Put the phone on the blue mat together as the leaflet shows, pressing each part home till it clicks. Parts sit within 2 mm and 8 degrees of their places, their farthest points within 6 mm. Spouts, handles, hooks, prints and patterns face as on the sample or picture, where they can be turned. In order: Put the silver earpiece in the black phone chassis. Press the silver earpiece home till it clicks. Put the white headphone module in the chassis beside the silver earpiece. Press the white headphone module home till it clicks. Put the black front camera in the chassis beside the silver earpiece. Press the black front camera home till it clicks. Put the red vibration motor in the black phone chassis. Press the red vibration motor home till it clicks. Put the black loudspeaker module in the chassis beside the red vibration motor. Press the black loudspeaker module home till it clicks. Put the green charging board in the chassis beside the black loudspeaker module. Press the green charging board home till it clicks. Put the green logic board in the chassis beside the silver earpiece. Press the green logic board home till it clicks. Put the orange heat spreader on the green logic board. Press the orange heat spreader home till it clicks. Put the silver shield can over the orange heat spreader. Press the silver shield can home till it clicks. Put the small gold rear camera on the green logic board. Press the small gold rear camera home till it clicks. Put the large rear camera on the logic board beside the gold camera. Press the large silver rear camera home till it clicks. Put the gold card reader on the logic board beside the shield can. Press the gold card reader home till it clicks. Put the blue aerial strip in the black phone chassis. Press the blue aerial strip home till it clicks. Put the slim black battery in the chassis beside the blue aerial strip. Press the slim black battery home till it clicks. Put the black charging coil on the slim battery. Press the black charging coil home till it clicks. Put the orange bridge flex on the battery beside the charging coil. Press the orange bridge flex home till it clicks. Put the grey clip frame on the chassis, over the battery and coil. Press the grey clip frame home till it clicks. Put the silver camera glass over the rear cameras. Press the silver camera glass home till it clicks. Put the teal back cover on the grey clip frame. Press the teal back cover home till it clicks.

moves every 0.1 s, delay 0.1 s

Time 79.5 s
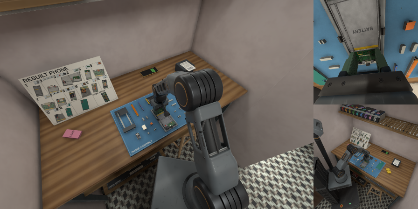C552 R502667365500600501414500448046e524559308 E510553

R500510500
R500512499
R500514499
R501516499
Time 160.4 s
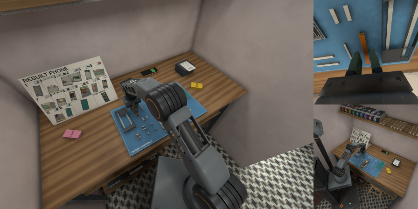C552 R461664367500600500414500448024e504572308 E510553

R501511500
R500509500
R500506500
R500504500
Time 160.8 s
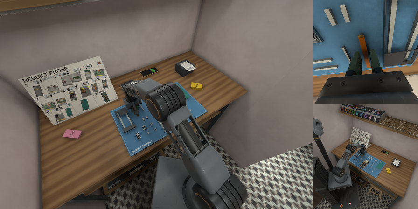C552 R461668367500600500414500449024e504574309 E510553

hold
hold
hold
R500500500500500500485
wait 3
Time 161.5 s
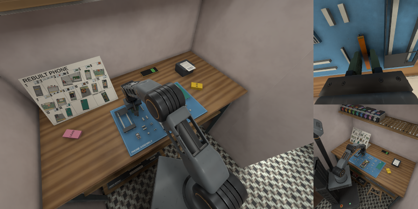C552 R461668367500600500414500449019e504574309 E510553

hold
hold
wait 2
R500497500
R500491500
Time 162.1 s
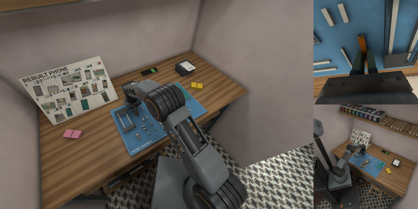C552 R461668367500600500414500449011e504574309 E510553

R505488499
R513489497
R525490493
R539491489
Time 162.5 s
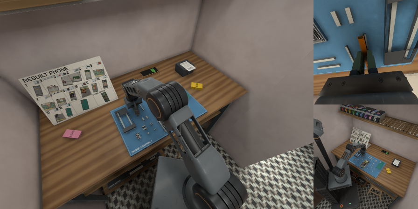C552 R466663365500600500414500449011e508568307 E510553

R548492487
R551494486
R550497486
R550500486
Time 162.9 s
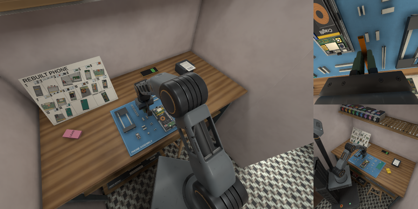C552 R485661360499600500414500449011e519557302 E510553

R551502486
R550504487
R542506489
R529507492
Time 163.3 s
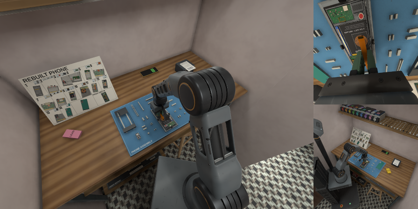C552 R506662355499600500414500449011e528551299 E510553

R516506496
R506503499
hold
hold
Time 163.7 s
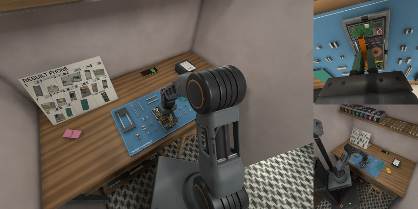C552 R513664353500600500414500449011e530551300 E510553

R499502500
R499505500
R499506500
R500505500
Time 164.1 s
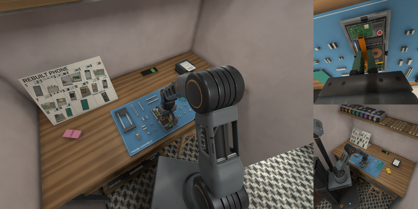C552 R512666353500600500414500449011e529552301 E510553

R500503500
R500502500
R500501500
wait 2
R500501500500499500505
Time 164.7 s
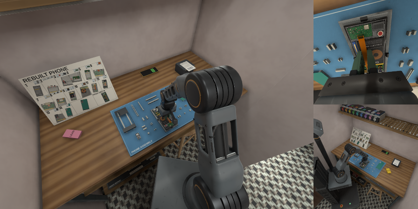C552 R512667353500600500414500448011e529552301 E510553

hold
hold
hold
R500499500
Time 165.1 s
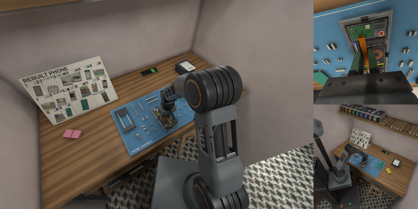C552 R512667353500600500415500448016e529552301 E510553

R500497500
R501496500
R504497502
R506499504
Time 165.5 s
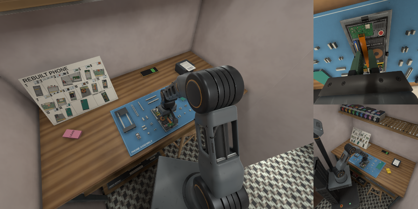C552 R513665354500600500415500448016e530552301 E510553

R507501504
R505502503
R503503502
R501504501
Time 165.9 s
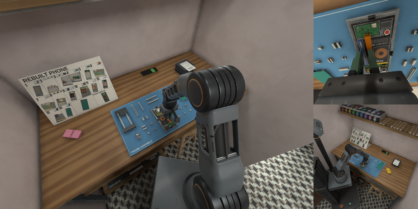C552 R515667355500600500415500448016e531552302 E510553

R500504500
R500505499
R500507499
R500509499
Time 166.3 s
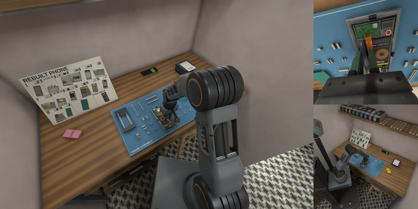C552 R515667355499600501415500448016e530553302 E510553

R500511499
R500513499
R500515499
R500516499
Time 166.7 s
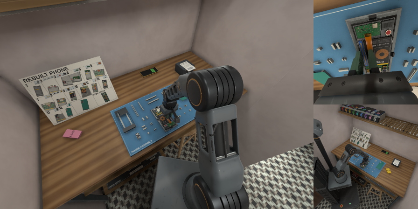C552 R515667356499600500415499448016e530553303 E510553

R500517499
R500512499
R500505499
R500501500
R500500500
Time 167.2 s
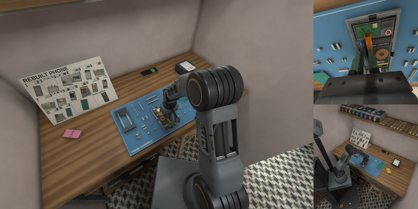C552 R515667355499600500415499448016e531553302 E510553

hold
hold
R500495500500500499540
R499490499500500499540
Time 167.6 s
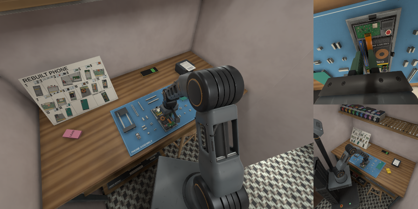C552 R515667355500600500415500448016e530552302 E510553

R492487499500500500540
R482486497500501500540
R467487495500501500540
R454489492500500500540
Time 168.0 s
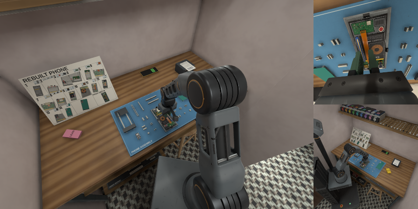C552 R509661354500600500414500449016e528550298 E510553

R449491490500499500540
R448493490500500500540
R449497491500500501540
R448499491500500501540
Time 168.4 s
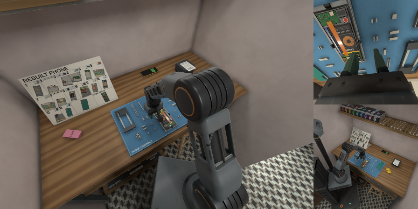C552 R488657350501600500414501448049e518552295 E510553

R448502491500500500536
R448504491
R449507491
R451508491
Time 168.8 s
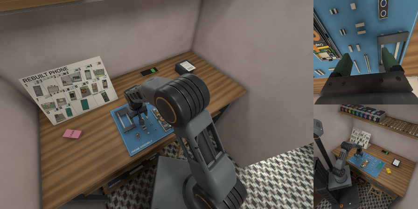C552 R465658346501600500414501448085e507558295 E510553

R463510493
R478510496
R490507498
hold
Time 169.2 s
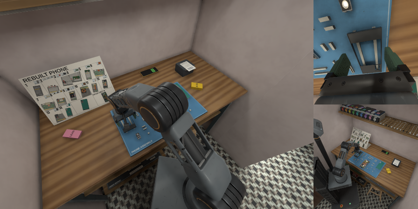C552 R451662343501600500414501448090e500563296 E510553

hold
hold
hold
R498501504
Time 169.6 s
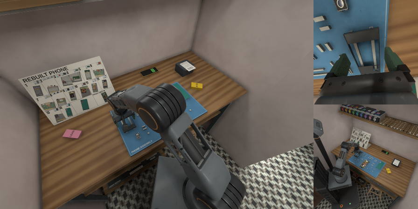C552 R451662343501600500414501448090e500563296 E510553

R496503508
R494505511
R494506512
R495507510500500501500
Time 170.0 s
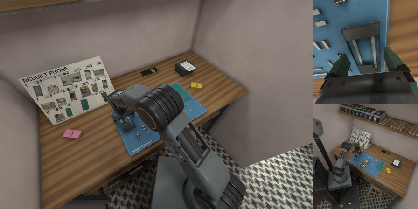C552 R449664347501600500414501448090e499567299 E510553

R497507506
R498506503
R499505501
hold
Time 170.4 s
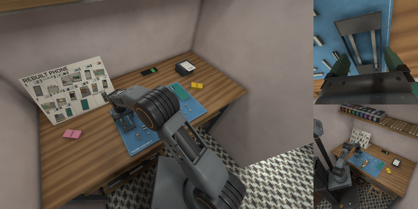C552 R448667349500600500414500448090e498570300 E510553

hold
hold
R500500500500500500483
hold
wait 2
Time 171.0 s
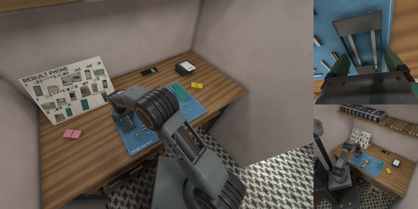C552 R448667349500600500414500448085e498570300 E510553

hold
hold
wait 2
R500497500500500500494
R501492500
